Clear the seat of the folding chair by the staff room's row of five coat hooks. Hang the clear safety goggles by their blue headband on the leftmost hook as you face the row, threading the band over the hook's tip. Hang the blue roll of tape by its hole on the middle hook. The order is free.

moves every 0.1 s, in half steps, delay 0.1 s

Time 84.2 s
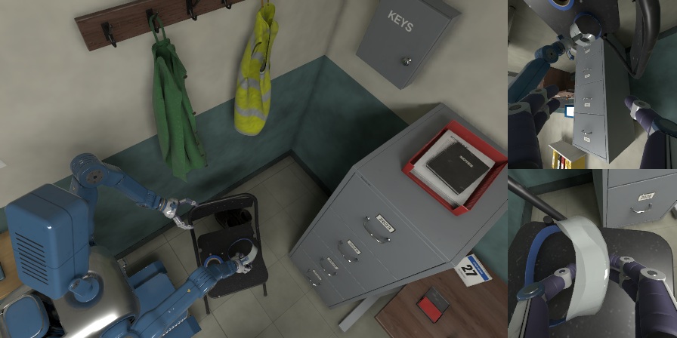C558 R529933359547579539553510416039t500472645i512528647m488528647e474814307 L459840388583555492513495599096t500557645i512444647m488444647e373734381

R475436477
R475430477500500500500
R475434479
R478440482
R482450483
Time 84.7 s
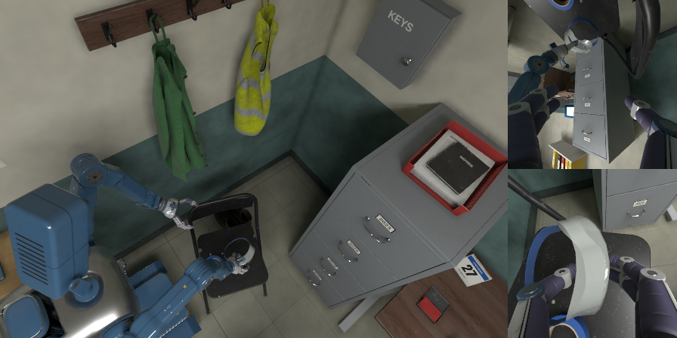C558 R524918355547579539553510416039t500472645i512528647m488528647e473797309 L459840388583555492513495599096t500557645i512444647m488444647e373734381

R489470489
hold
hold
hold
R498490501502492494500
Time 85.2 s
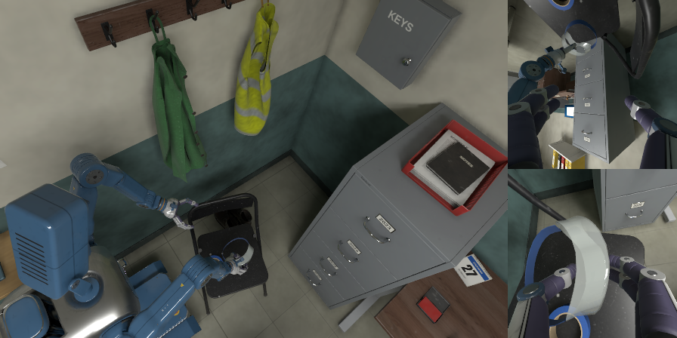C558 R522914353547579539553510416039t500472645i512528647m488528647e471790310 L459840388583555492513495599096t500557645i512444647m488444647e373734381

R498482508499484487500
R499476510498478483500
R497474512499474479500
R496472514500470477500
R496472514498470477500
